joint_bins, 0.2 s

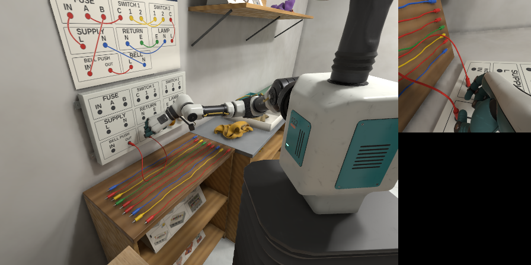R joints -3 63 114 47 -40 -39, 516 -443 961, 57 -42 -71, 62 79 3, 10, tips 18 29 107, 18 65 108, 6 43 70, -10 40 64, -22 40 56. Torso joints 339. Base. Camera 320 383 1404, -4 -88 -47, -100 4 0

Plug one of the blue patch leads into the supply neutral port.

127 130 143 115 117 181 27 128 128 128 128 128 128 128 128 129 128 128 129 128 128 129 128 128 128 128
